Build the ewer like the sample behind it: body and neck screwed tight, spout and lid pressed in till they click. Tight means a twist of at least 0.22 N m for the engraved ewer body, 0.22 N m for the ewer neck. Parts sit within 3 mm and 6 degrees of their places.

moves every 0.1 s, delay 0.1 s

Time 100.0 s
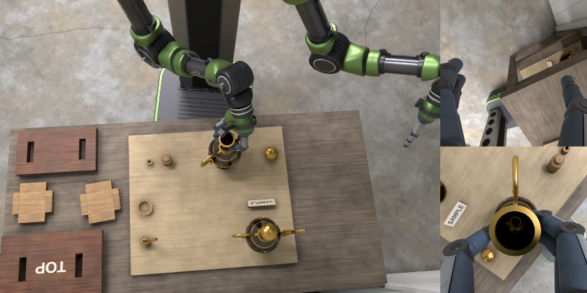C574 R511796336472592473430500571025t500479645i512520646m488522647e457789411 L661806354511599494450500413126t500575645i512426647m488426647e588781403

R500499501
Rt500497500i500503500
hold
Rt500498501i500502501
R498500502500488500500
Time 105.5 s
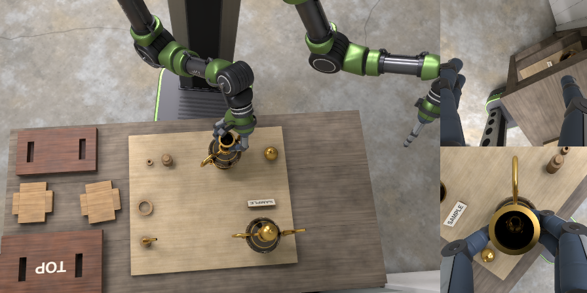C574 R511796336472592473429500571028t500477645i512522646m488522646e457789411 L661806354511599494450500413126t500575645i512426647m488426647e588781403

Rt500498500m500503500
R499499502500488499500t500498501i500501501
R498500503500467499500i500502501
R496500503500448499500
R495500503500437499500
R496499503500433499500
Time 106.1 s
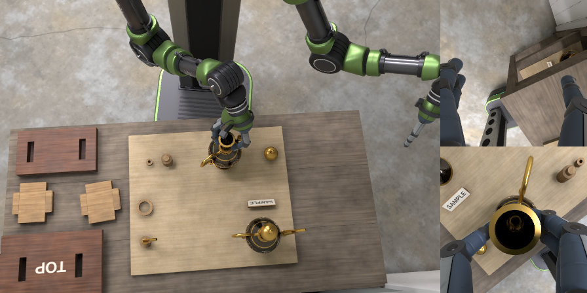C574 R511797336485592464407499536034t500474646i512525647m488525646e450791415 L661806354511599494450500413126t500575645i512426647m488426647e588781403

R497499502500431499500
R498498501500432499500t500506500i500495500m500495500
R497498500500433499500
R497498500500445499500t500506500i500495500
R498498501500466499500t500504500i500495500m500495500
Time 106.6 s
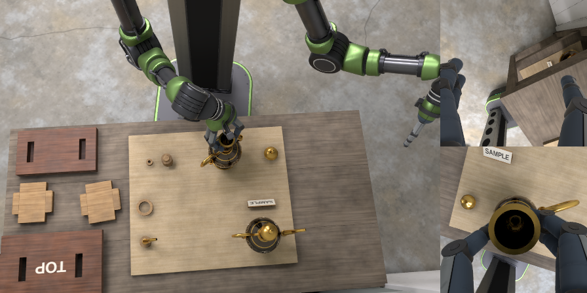C574 R511796337523592468420499440026t500479646i512521647m488522646e448790407 L661806354511599494450500413126t500575645i512426647m488426647e588781403

R499499501501497500500t500503499i500498500m500498500
R500500502501529500500t500507497i500495498m500495498
R502500502501552500500t500511495i500493497m500493497
R502499502500564500500t500511496i500493497m500492497
R502499501500568500500t500511496i500492497m500491497
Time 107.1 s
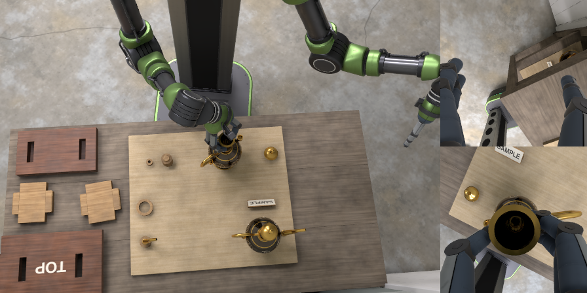C574 R511796337520592467414500449020t500481645i512518646m488520646e447791409 L661806354511599494450500413126t500575645i512426647m488426647e588781403

R502499500499569500500t500511496
R502498500499569500500
R502498499498568500500
R502498500498555499500t500506498i500496499m500495499
R501498500498533499500t500499500i500499500m500499500
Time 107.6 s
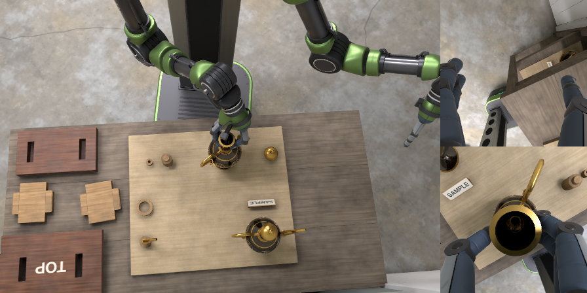C574 R511797336481593467412499547020t500482645i512518646m488519646e453790413 L661806354511599494450500413126t500575645i512426647m488426647e588781403

Rt500498500i500501500m500501500
Rt500497500i500502500m500502500
Rt500497500i500504500m500504500
Rt500497500
Rt500497500i500503500m500502500
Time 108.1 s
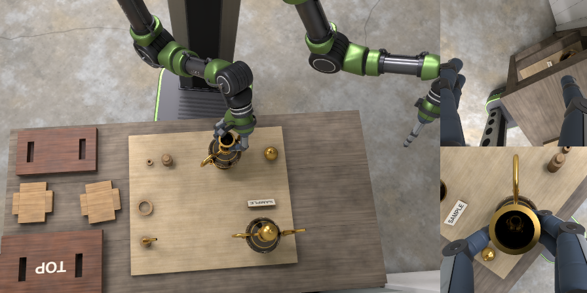C574 R512796336473592473429500571026t500479645i512520646m488522646e457789411 L661806354511599494450500413126t500575645i512426647m488426647e588781403

Rt500497500i500503500
R498499502500489500500
R496500503500468501500t500498501m500501500
R495500503500448501500i500501500
R495500503500437500500
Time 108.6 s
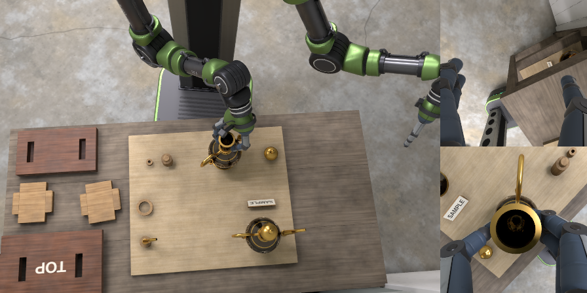C574 R511796336478592468415499553033t500474645i512524646m488525646e452791414 L661806354511599494450500413126t500575645i512426647m488426647e588781403

R496499502500433499500
R496499502500432499500
R497498501500432498500t500506500i500495500m500495500
R497498500500433499500
R498497500500445499500t500506500m500495500
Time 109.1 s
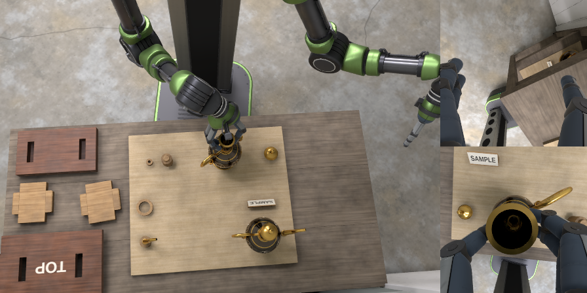C574 R511797337516592465410499457030t500476646i512523646m488523647e447791410 L661806354511599494450500413126t500575645i512426647m488426647e588781403

R498498501501466499500t500501500i500495500m500495500
R499499501501497500500t500504498i500499499m500499499
R500500502501529500500t500508497i500496499m500496499
R501500502500552500500
R502499502499564500500i500497499m500496499
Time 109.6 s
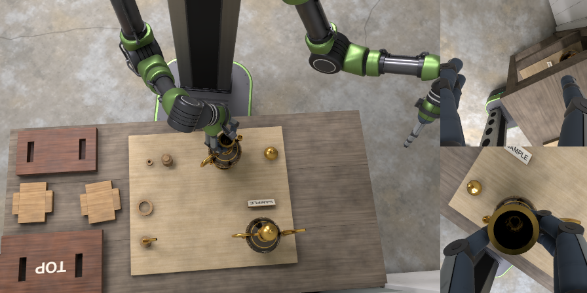C574 R511796337525592470424500435022t500480645i512519646m488520646e448790407 L661806354511599494450500413126t500575645i512426647m488426647e588781403

R502499501499568500500t500508497i500496498m500495498
R502499500499569499500t500509497i500495498m500494498
R502499499499569499500t500510497i500494498m500493498
R502499499498568499500t500511496i500493498m500492498
R501498499498555499500t500506498i500497499m500496499
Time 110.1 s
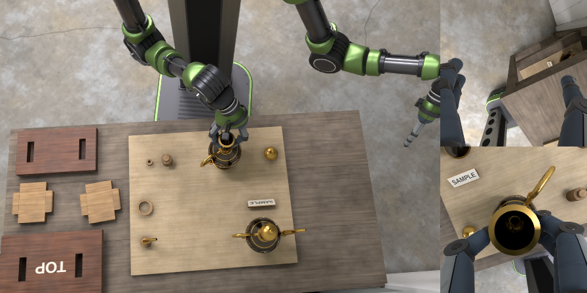C574 R511797336488593464404499529021t500481645i512518645m488519646e450791414 L661806354511599494450500413126t500575645i512426647m488426647e588781403

R500498500498532500500t500499500i500501500m500501500
R499498500499513500500t500498500i500502500m500501500
Rt500497500i500503500m500502500
R499499501t500496500i500504500m500503500
Rt500497500i500503500
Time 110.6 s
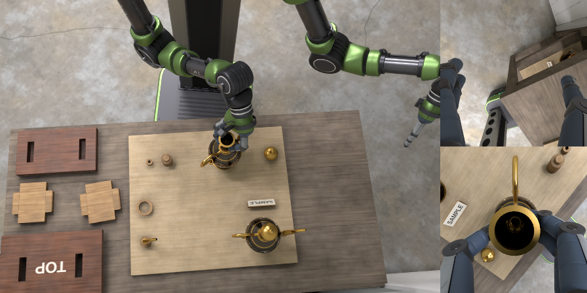C574 R511796336472592473430500571025t500479645i512520646m488521646e457789411 L661806354511599494450500413126t500575645i512426647m488426647e588782403

Rt500497500i500503500
Rm500502500
R499500502500488500500i500502500
R498500503500467500500t500499501i500502501
R497500503500448500500m500501500
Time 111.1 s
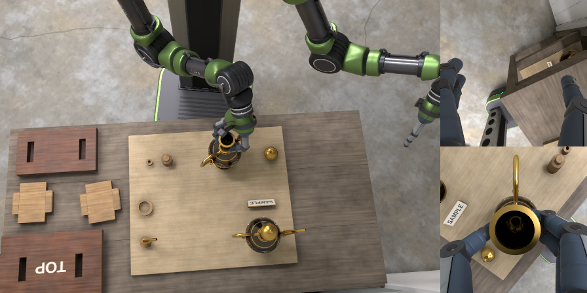C574 R512796336473592472427499568032t500475645i512524646m488524646e457789412 L661806354511599494450500413126t500575645i512426647m488426647e588781403

R496499503500437499500
R496499502500433499500
R496499502500432499500
R497498501500432499500t500506500i500495500m500495500
R498498500500433499500
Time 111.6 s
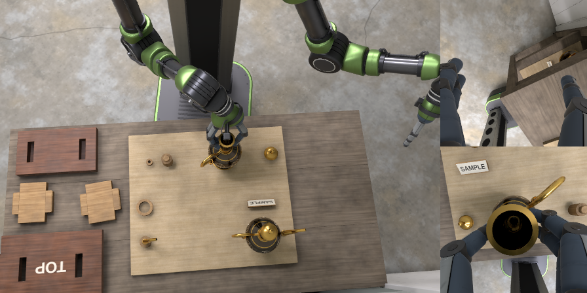C574 R511797337504592461401499486034t500474646i512525647m488525646e447791414 L660806354511599494450500413126t500575645i512426647m488426647e588781403

R498498500500445499500t500506500i500495500
R498498501500466499500t500504500i500495500m500495500
R499499502501497500500t500504498i500497499m500498499
R500499502501529500500t500509496i500495498m500494498
R502500502501552500500t500513494i500492497m500491497
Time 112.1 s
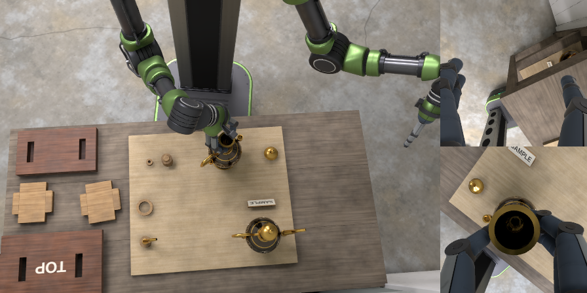C574 R511796337528592472431499428023t500480646i512519647m488520647e448789405 L661806354511599494450500413126t500575645i512426647m488426647e588781403

R502499502500564500500m500490497
R502499501499568499500m500489497
R502499501499569499500t500511497
R502498500498569499500
R502498499498568499500
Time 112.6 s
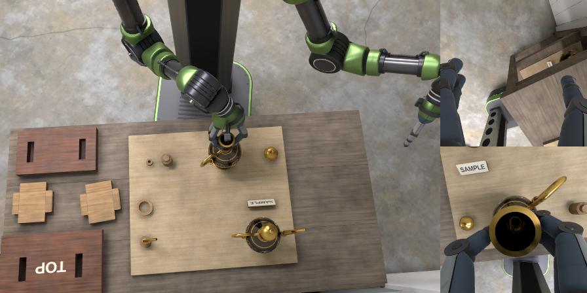C574 R511797336492592463402499519020t500482645i512517646m488520646e450791414 L661806354511599494450500413126t500575645i512426647m488426647e588781403

R502498500498555499500t500506498i500497499m500495499
R501498500498533499500t500500499i500501500m500501500
Rt500498500i500502500m500501500
Rt500497500i500502500m500502500
Rt500496500i500503500m500503500
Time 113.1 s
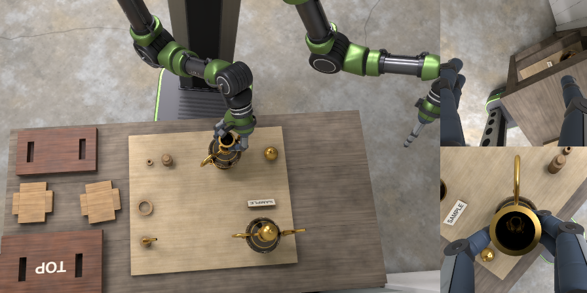C574 R511797336473592472429500570023t500481645i512519646m488522647e457789411 L661806354511599494450500413126t500575645i512426647m488426647e588781403

Ri500503500
Ri500503500
Rt500498500i500503500
R499500502500489500500t500497500
R497500503500468500500
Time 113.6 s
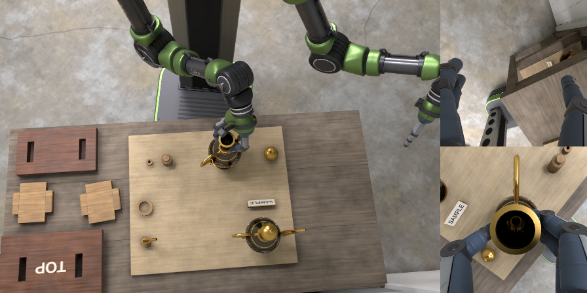C574 R512796336473592472429500570031t500476645i512523646m488525647e457789412 L661806354511599494450500413126t500575645i512426647m488426647e588781403

R495500504500448500500t500498501
R495499503500437500500i500501501
R496499503500433499500
R497499502500432499500i500501500
R498499501500432499500t500505500i500494500m500494500
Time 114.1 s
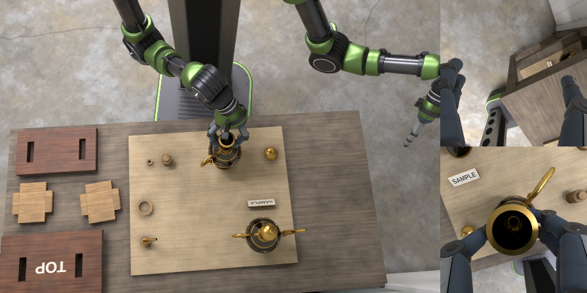C574 R511797337500592461400499496034t500474646i512525647m488525647e447791414 L660806354511599494450500413126t500575645i512426647m488426647e588781403

R498498500500433499500
R497498500500445499500t500506500
R497498500501466499500t500502500i500499500m500499500
R499499501501497500500t500504499i500497499m500496499
R501499502501529501500t500508497i500494498m500493498
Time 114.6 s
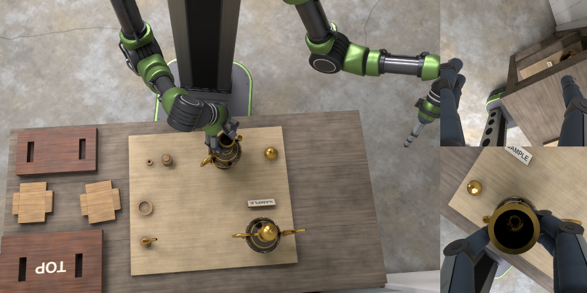C574 R511797337529592472431500428024t500479646i512520647m488520647e448789405 L661806354511599494450500413126t500575645i512426647m488426647e588781403

R502500503500552501500t500509497
R502499502500564500500t500509497i500494498m500492497
R502499501499568499500t500510497i500493498m500491497
R502499500499569499500i500492498m500490497
R502499499498568499500t500512496i500491497m500490497
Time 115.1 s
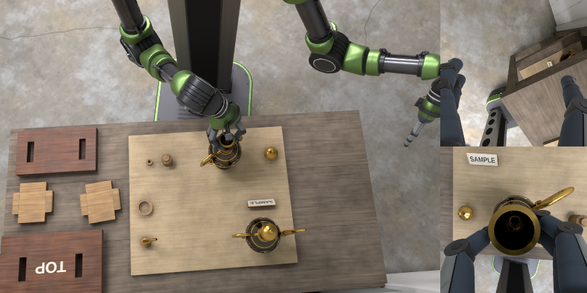C574 R511797337503593462401499489020t500481645i512517646m488519646e447791414 L661806354511599494450500413126t500575645i512426647m488426647e588781403

R502499499498567499500i500492497
R502498499498554499500t500506498i500496499m500495499
R501498500498533499500t500499500i500501500m500499500
R500499500499514500500t500498500i500502500m500501500
R499499501t500497500i500502499m500502499
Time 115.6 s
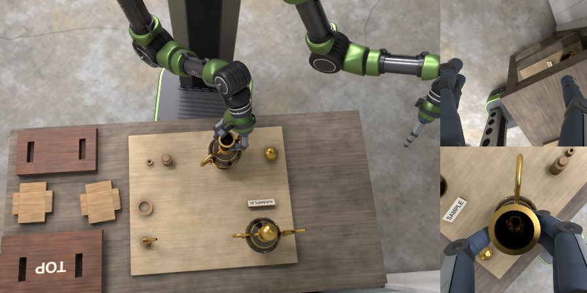C574 R512797336473592472429500570022t500480645i512518647m488520647e457789412 L661806354511599494450500413126t500575645i512426647m488426647e588781403

Rt500496500i500503500m500503499
Rt500495500i500505500m500504500
Rm500504500
Ri500504500
R498500501500488500500
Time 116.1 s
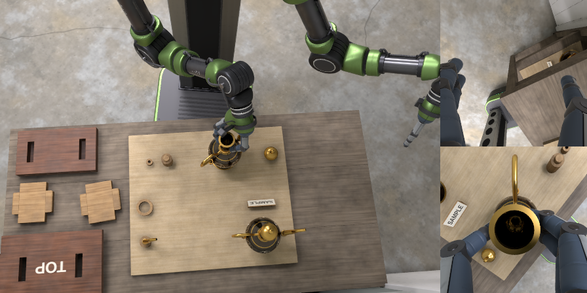C574 R512797336472592473430500571031t500475645i512523646m488524646e457789411 L661806354511599494450500413126t500575645i512426647m488426647e588781403

R497500502500466500500
R496500503500447500500
R495499503500436499500
R496498503500433499500
R496498502500431499500
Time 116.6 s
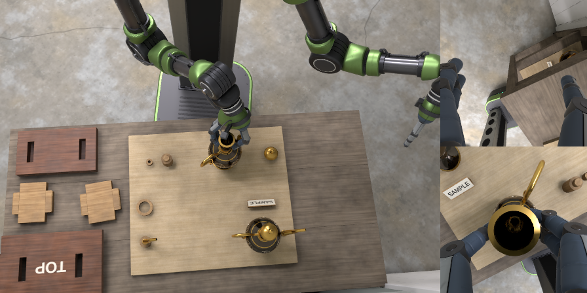C574 R511797336489592463404499526034t500474645i512525646m488525646e449791415 L661806354511599494450500413126t500575645i512426647m488426647e588781403

R497498501500432499500t500504500i500496500m500496500
R497499500500433499500
R498498500500445499500i500496500m500496500
R498499500501466499500t500504500i500496500m500496500
R499499501501497500500t500504500i500496500m500496500
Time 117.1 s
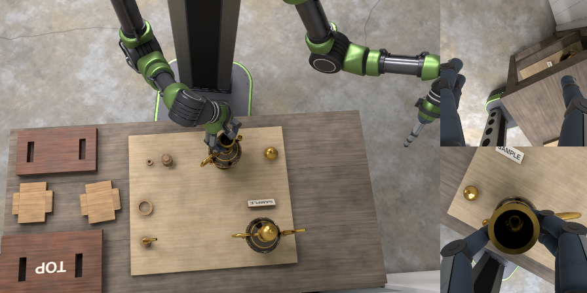C574 R511797337526592470425499434027t500478645i512522646m488522646e448790407 L661806354511599494450500413126t500575645i512426647m488426647e588781403

R500500502501529500500t500501500i500499500m500499500
R501500503500552500500t500505498i500497499m500496499
R502500502500564500500t500510497i500494498m500493498
R502499501500568500500t500512496i500492497m500491497
R502499500499569499500i500491497m500491497
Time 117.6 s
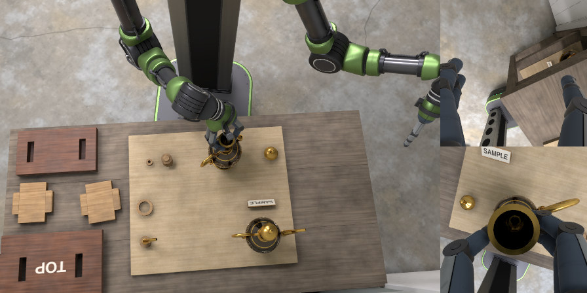C574 R511797337512592464405499468021t500480645i512518646m488519646e447791412 L661806354511599494450500413126t500575645i512426647m488426647e588781403

R502498499498568499500t500511496
R502498498498567499500
R502498498498554499500t500506498i500496499m500496499
R501498499498533499500t500499500i500501500m500499500
Rt500498500i500501500m500501500
